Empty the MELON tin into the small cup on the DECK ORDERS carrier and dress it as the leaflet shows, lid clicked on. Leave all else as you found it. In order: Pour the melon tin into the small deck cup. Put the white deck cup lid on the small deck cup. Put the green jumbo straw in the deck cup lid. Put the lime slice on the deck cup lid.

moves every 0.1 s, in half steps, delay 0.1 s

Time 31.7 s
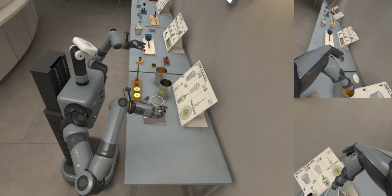C545 R532673411560533573577500436096t517487622i529606624m506607625r482607621e464689312 L513668546595531493500479402096t517513622i529394624m506393625r482393621e417718548

hold
R505496504 L499496506
R515490511 L502488516
R531478520 L505476533
R549466533 L508464552
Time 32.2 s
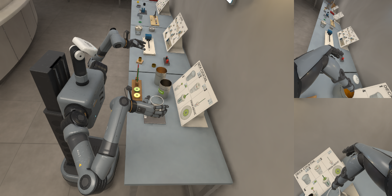C545 R534671413560533573577500436096t517487622i529606624m506607625r482607621e467689314 L513666549595531493500479402096t517513622i529394624m506393625r482393621e417717549

R561456544 L508458560
R569450552 L507458560
R572448556 L505468548
R574448555 L502480529
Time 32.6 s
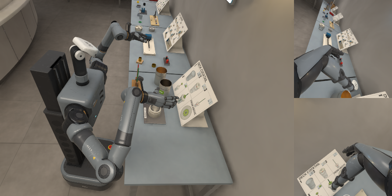C545 R548662423560533573577500436096t517487622i529606623m506607625r482607621e482685324 L514657561595531493500479402096t517513622i529394623m506393625r482393621e420712552

R574450556 L501490512
R573452558 L501496503
R573454563
R569458566e543474582
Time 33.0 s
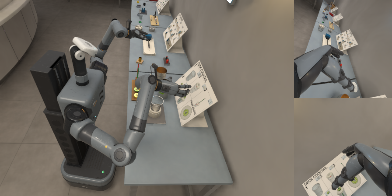C545 R564651435560533573577500436096t517487622i529606623m506607625r482607621e495678339 L515655564595531494500479402096t517513622i529394623m506393625r482393621e421710553

R567466571500502500500
R564476578499504502500
R548496584497506501500
R528520591497508503500e513464584
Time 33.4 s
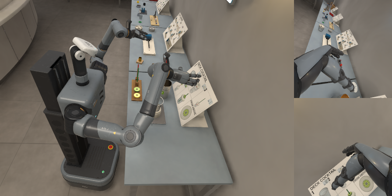C545 R579645451561535571576500435096t517487622i529606623m506607625r482607621e503672358 L515655564595531494500479402096t517513622i529394623m506393625r482393621e421710553

R502546584496510505500e503454567
R479564572495510507500e501468553
R464574556495510507500e499478541
R456582546495510507500e498482539
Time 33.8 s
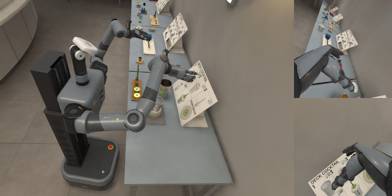C545 R578656469564540566571501430096t517487622i529606623m506607625r482607621e504664373 L515655564595531494500479402096t517513622i529394623m506393625r482393621e421710553

R450584539495510507500e499494537
R445582535492510508500e497492536
R444582532492508508500e496490538
R441582529494508508500e495488541
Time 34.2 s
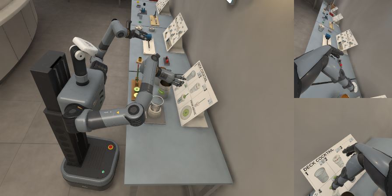C545 R567674477567546559566501425096t517487622i529606623m506607625r482607621e504661381 L515655564595531494500479402096t517513622i529394623m506393625r482393621e421710553

R440582526494510508500e493492545
R440582526492510508500e488484552
R440584526492510508500e483480558
R440582522493510506500e485492559
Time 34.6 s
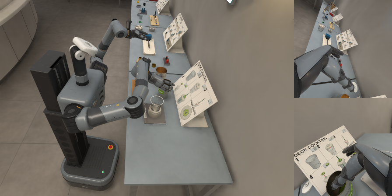C545 R554693483568551552560501420096t517487622i529606623m506607625r482607621e502659391 L515655564595531494500479402096t517513622i529394623m506393625r482393621e421710553

R444576519495508507500e485498554
R452566516495508507500e485504548
R465548511496506505500e491514535
R479526508498504504500
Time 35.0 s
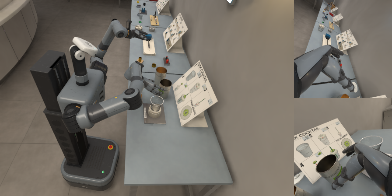C545 R543708487569556546555500417096t517487622i529606623m506607625r482607621e499658403 L515655564595531494500479402096t517513622i529394623m506393625r482393621e421710553

R489514504
R497504501499500502500
hold
hold
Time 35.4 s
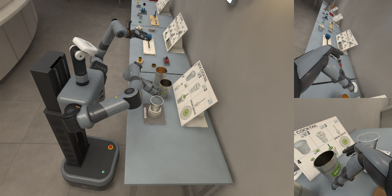C545 R541711487569557544554500416096t517487622i529606623m506607625r482607621e498660406 L515655564595531494500479402096t517513622i529394623m506393625r482393621e421710553

hold
hold
Re511530490
Re519558482
R500500500e517568486
